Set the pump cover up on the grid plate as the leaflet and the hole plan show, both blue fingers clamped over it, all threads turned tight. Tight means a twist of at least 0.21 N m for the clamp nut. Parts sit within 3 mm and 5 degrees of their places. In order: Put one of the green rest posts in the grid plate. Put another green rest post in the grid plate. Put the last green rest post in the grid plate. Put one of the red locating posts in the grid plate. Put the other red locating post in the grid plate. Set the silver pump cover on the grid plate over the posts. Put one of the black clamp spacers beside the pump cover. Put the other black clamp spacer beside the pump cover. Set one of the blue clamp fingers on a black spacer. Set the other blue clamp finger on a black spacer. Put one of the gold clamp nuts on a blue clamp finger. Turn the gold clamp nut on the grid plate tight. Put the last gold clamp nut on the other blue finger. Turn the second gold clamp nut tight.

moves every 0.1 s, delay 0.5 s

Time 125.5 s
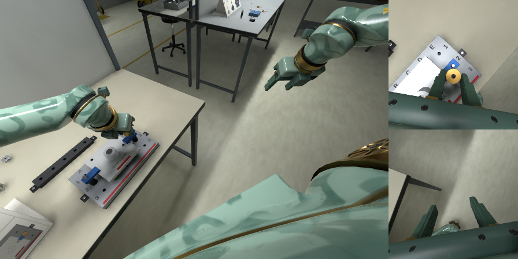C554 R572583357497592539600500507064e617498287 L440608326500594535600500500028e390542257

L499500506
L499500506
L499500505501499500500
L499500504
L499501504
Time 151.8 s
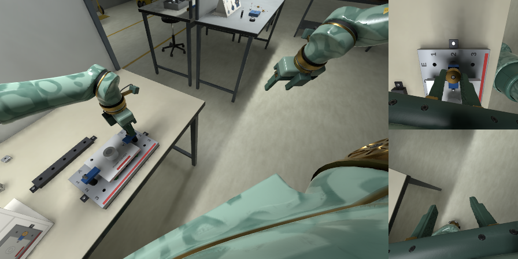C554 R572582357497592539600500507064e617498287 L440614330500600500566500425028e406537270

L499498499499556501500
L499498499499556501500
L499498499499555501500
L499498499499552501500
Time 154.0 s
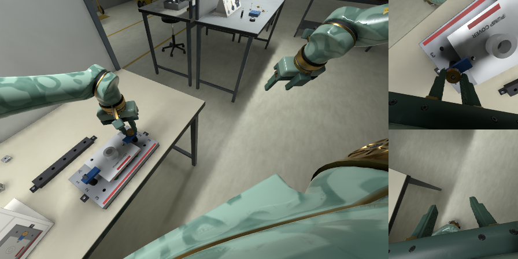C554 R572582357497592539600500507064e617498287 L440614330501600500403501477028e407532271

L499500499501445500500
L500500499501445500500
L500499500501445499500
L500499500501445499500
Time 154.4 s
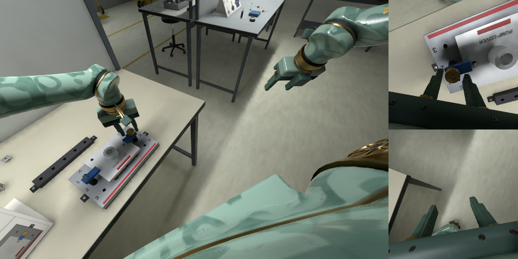C554 R572582357497592539600500507064e617498287 L440614330500600500416500445039e407532271

L500500499501444500500
L501500499501445500500
L501499500501444500500
L500500500501444500500
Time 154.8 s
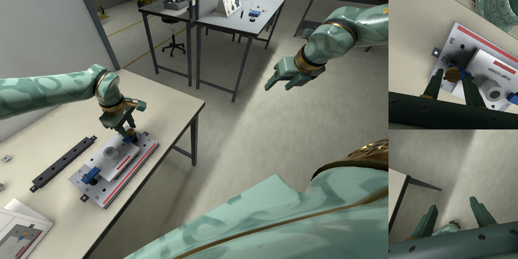C554 R572582357497592539600500507064e617498287 L439614330500600500483500401039e407534271

L499500499501445500500
L500500499501445500500
L500500499501445500500
L501499500501445500500
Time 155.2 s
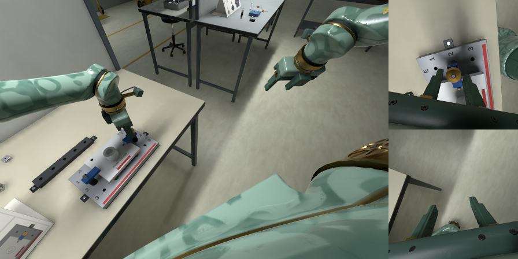C554 R572582357497592539600500507064e617498287 L440614330500600500561500421039e406535270

L500500500501445500500
L501500499501444500500
L500500499501444500500
L500499500501445500500
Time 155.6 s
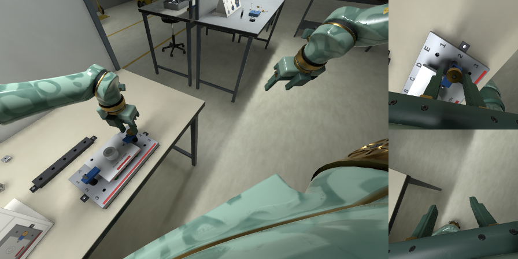C554 R572582357497592539600500507064e617498287 L439614330500600500598500481039e405538270

L500500499500445499500
L501500499501445499500
L500500499501444500500
L500499500500444500500e500512498
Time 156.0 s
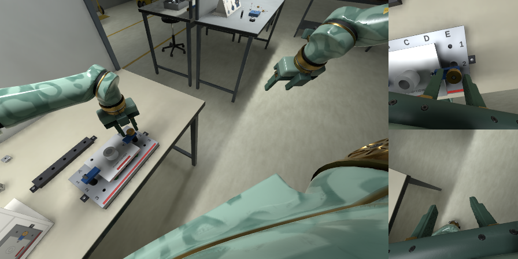C554 R572582357497592539600500507064e617498287 L439614330500600500573500568039e405540269

L500499500500445500500
L501501499500449500461
L500501499501468500500
L500500500501492500500
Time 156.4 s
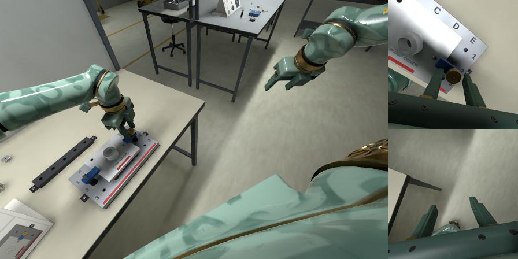C554 R572582357497592539600500507064e617498287 L440614330500600500501500600039e404543269

L500500499500521500500
L500500499499544500500
L500500499499554500500
L500500499499556500500
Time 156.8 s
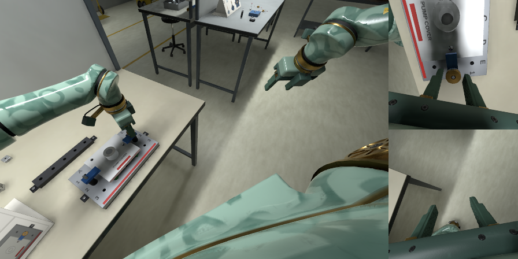C554 R572582357497592539600500507064e617498287 L440614330500600500428500569039e404548268

L500500499499556501500
L500499499499556501500
L500499499499555500500
L500499499499556500500
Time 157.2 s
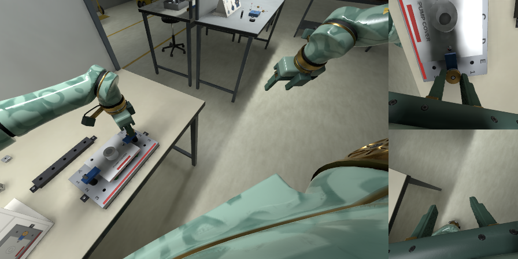C554 R572582357497592539600500507064e617498287 L439614330500600500437500577028e404547268

L500499499499555501500
L500499499499555501500
L499499499499556501500
L499499499499556501500
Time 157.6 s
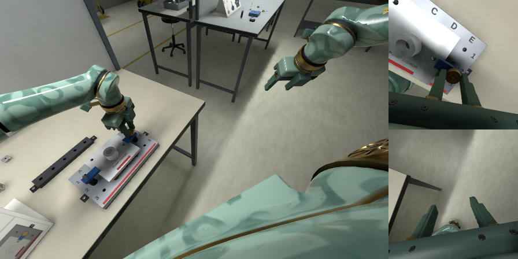C554 R572582357497592539600500507064e617498287 L439614330500600500525500597028e404543269

L499499499499555501500
L499499499499555501500
L499499499499555501500
L499499499499556501500
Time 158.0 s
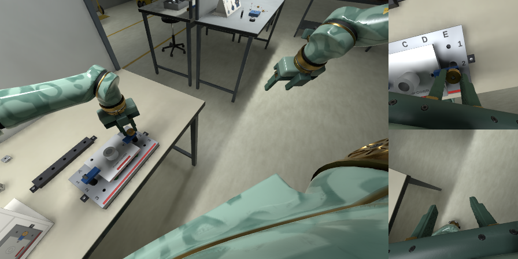C554 R572582357497592539600500507064e617498287 L440614330500600501583499556028e405540269

L498499499499556501500
L498498499500555501500
L498498499500555501500
L498498499499555501500
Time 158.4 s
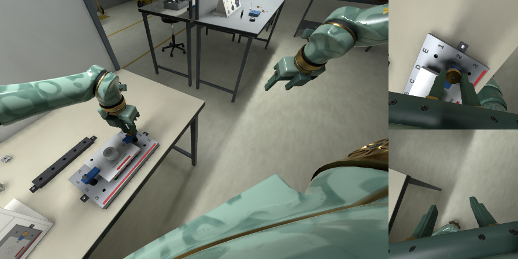C554 R572582357497592539600500507064e617498287 L440614330501600500595499467028e405537270

L498498499499556501500
L498498499500556501500
L498498500500555501500
L498498500499553501500
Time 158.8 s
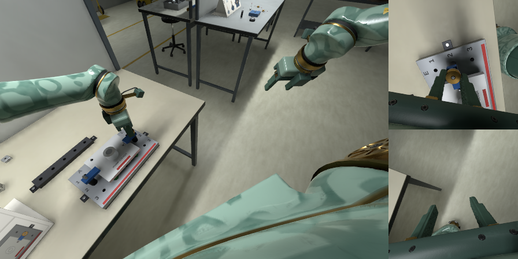C554 R572583357497592539600500507064e617498287 L440614330501600500540500408028e406535270

L500499499500500500500
hold
hold
hold
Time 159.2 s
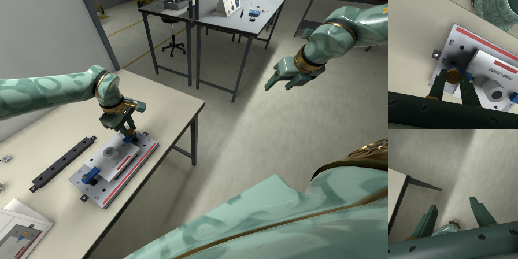C554 R572583357497592539600500507064e617498287 L440614330501600500459501409028e407533270

hold
hold
L499500499500504500500
L499500499500508500500
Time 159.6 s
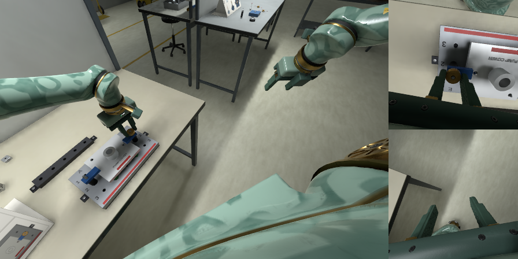C554 R572582357497592539600500507064e617498287 L440614330501600500442501418028e407533271

L499500499500509501500
L500500499500509501500
L500500499500507500500
hold
hold
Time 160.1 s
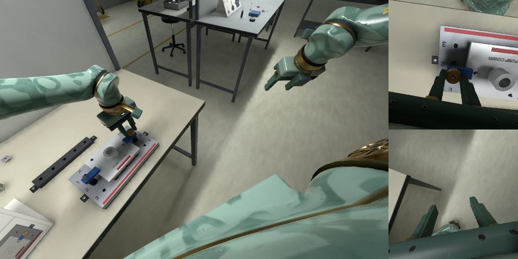C554 R572582357497592539600500507064e617498287 L440614330501600500440501420028e407533271

L500500499500501500516
hold
hold
hold
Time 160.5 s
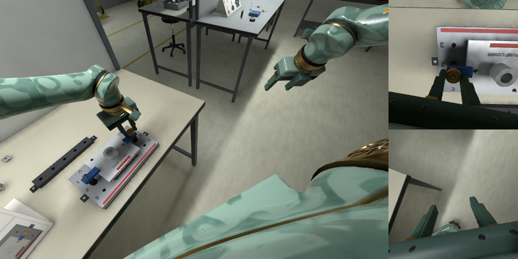C554 R572582357497592539600500507064e617498287 L440614330501600501433501425028e407533271

L500498500
L500492500
L499485499
L495481494499495500500
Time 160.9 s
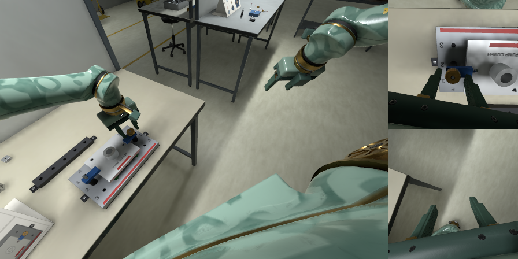C554 R572582357497592539600500507064e617498287 L440615330501600500433501426044e407533271

L490478489499488499500
L484477483499479498500
L480477479499472497507
L479477477498469496500
L479478477498469496500
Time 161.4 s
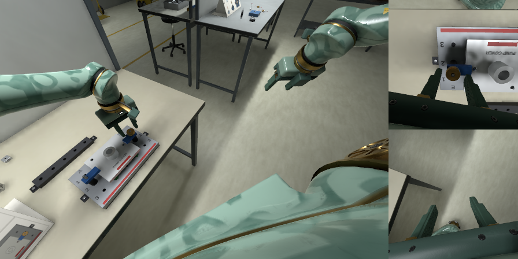C554 R572582357497592539600500507064e617498287 L440611330501600501432501426044e406531270

L479479478499469496500
L478479478499468496500
L478479478500468496500
L478479478500468496500
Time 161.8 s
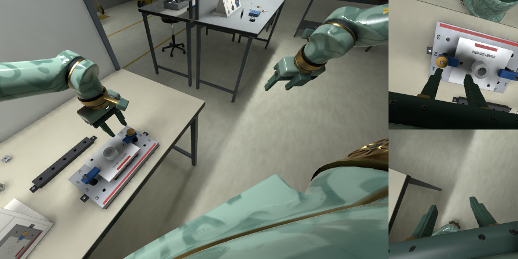C554 R572582357497592539600500507064e617499287 L434602323504600500456501410052e398525263

L478479478501469496500
L478479478501469496500
L478480478501469497500
L478479479502469497500
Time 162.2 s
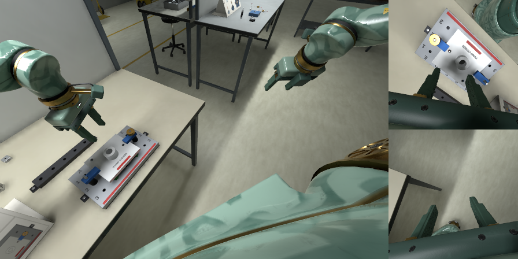C554 R572582357497592539600500507064e617499287 L424592314509600501502501400051e387520251

L477479479502469497500
L477479479502469497500
L477479479503469498500
L476479479503469498500
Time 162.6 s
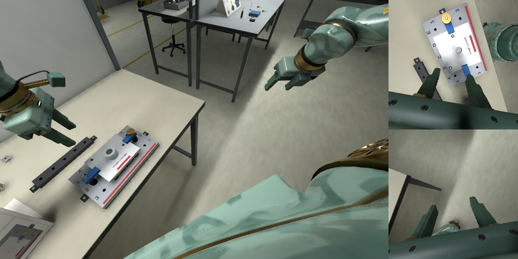C554 R572582357497592539600500507064e617499287 L415583304513599508547501412051e378518235

L476479479503469499500
L476479479503469499500
L475478479503469500500
L475478478503469500500
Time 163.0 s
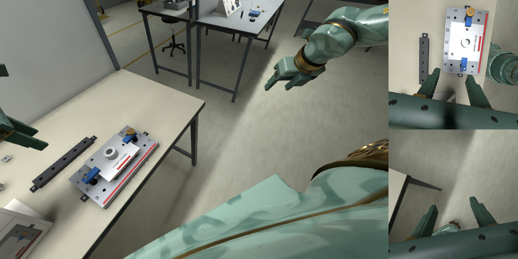C554 R572582357497592539600500507064e617499287 L405574295511598517582501443051e373518219

L475479478504468500500
L475479478503469501500
L477480479502471502500
L479482482502474502500
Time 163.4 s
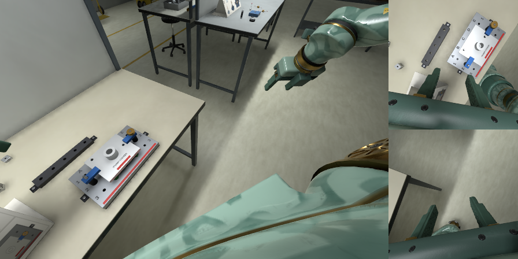C554 R572582357497592539600500507064e617499287 L395565286503596526599500486051e371519203

L483486485502480502500
L487489489501485501500
L493494494500491501500
hold
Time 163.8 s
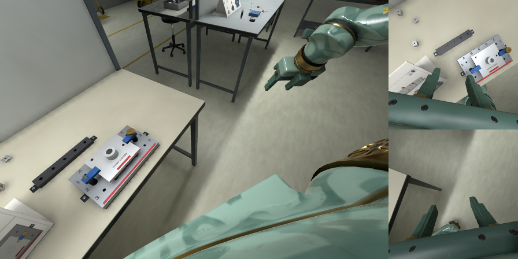C554 R572582357497592539600500507064e617499287 L384556277490595530595500533051e371521193

hold
hold
B499505505
B498514514
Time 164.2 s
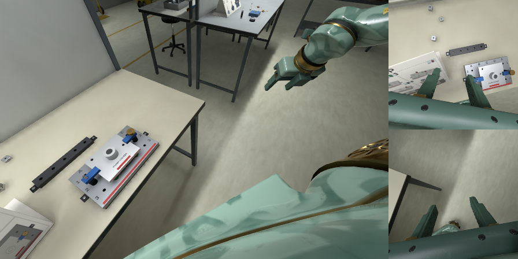C554 R572582357497592539600500507064e617498287 L376550270479594528580500560051e372521188

B496524522
L496501497 B494533530
B492539537
B491543541
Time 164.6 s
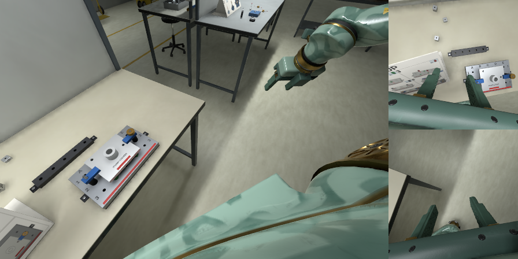C554 R572582357497592539600500507064e617498287 L376550270478594527578500563051e372521188

B491545543
B491546544
B492543541
B493538536
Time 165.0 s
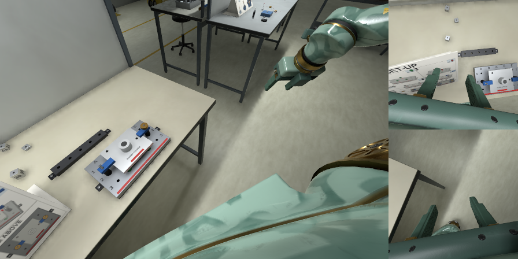C554 R572583357497592539600501507064e617498287 L376550269477594527578501563051e372521188

B494531529
B496521520
B498511511
hold
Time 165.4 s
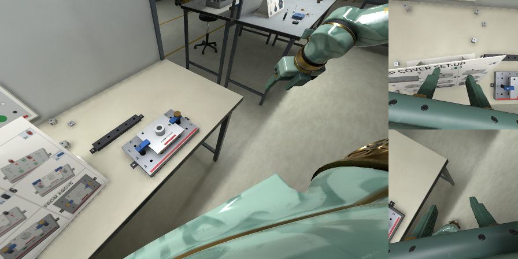C554 R572582357497592539600500507064e617498287 L376550269478594527578500563051e372521188

hold
hold
hold
L498500498
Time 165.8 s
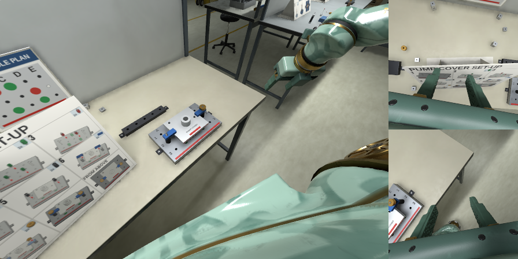C553 R573582357497592539600500507064e618498288 L376550270478594528578500563051e373521189

L491501495500499500500
L482502489500497500500
L470504482500495500500
L461505477500495500500
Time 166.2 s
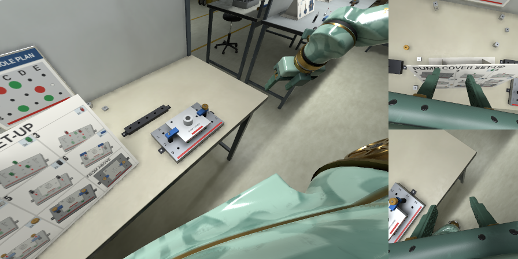C554 R572583357497592539600500507064e617498287 L376550269478594527578500563051e372521188

L455506475500494500500
L453506473500493500500
L452507472500493500500
L452507472499493501500
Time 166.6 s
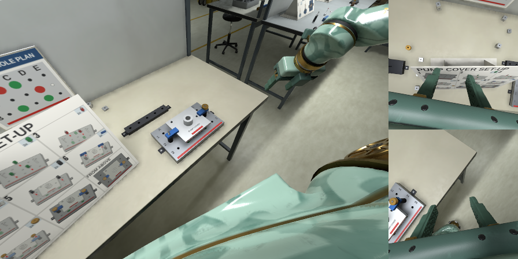C554 R572583357497592539600500507064e617498287 L372550267477594527577500564051e372523186

L452508473499493501500
L454512474500493501500
L459523477500493501500
L465535481500493501500
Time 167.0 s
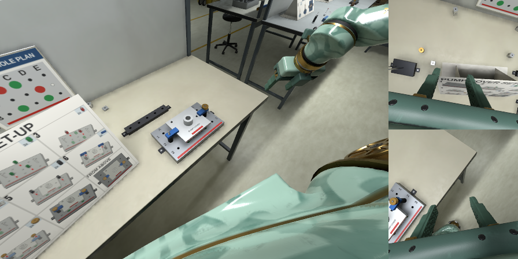C554 R572582357497592539600500507064e617499287 L354553257476594525571500571051e374530177

L473544485500493501500
L480550489500492501500e504511494
L486553493500492501500e503510496
L490554496500493500500e502507498
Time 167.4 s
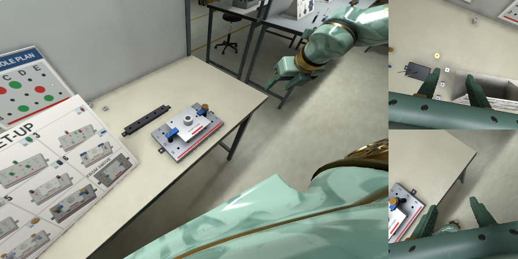C554 R572582357497592539600500507064e617498287 L334557245473594522563500577051e375535173

L493553497500494500500e500502500
L495554498500493501500e498498504
L496553499501493501500
L498550500501494500500
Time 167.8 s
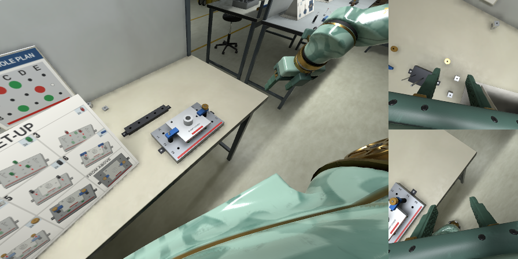C554 R572582357497592539600500507064e617498287 L322574238471594519555500584051e377538170

L499543501501495500500
L499534501501496501500
L500524500
L501516500500499500500
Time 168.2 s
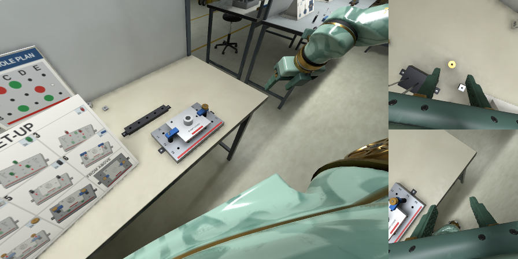C554 R572582357497592539600500507064e617499287 L318598237469594515546501589051e377540170

L500508501
hold
hold
hold
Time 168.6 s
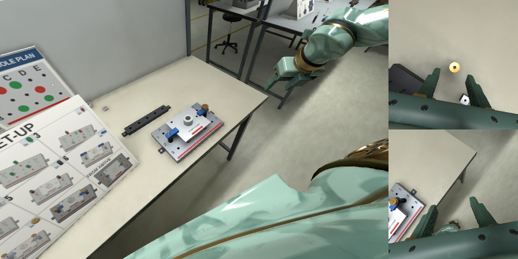C554 R572583357497592539600500507064e617499287 L317617237468594513538500592051e374539176

hold
hold
L500499499
hold
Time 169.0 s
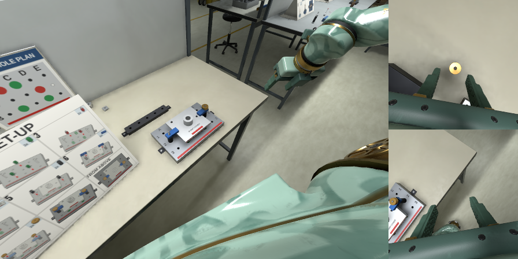C554 R572583357497592539600500507064e617499287 L317621237468594513538500593051e373538178

hold
L500499500
hold
L500500500
L499507502
L497515504
L495520505
L495521505e497506516
L496517503
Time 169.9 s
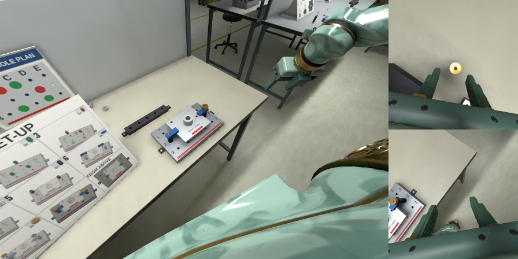C554 R572583357497592539600500507064e617499287 L317621237468594513538500593051e373538178

L497511501
hold
L500501500
hold
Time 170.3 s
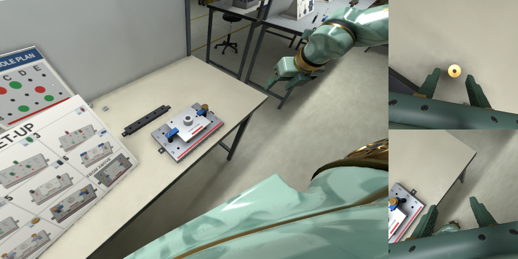C554 R572583357497592539600500507064e617499288 L316626238468594513538500593051e372538183

L500500499500500500460
L500499499500500500460
L500499500500500500469
hold
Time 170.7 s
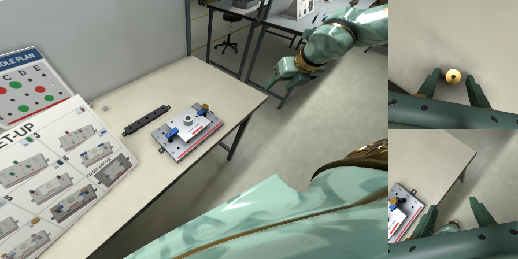C554 R572583357497592539600500507064e617499287 L314632239468594513538500593051e371540187

hold
hold
hold
hold
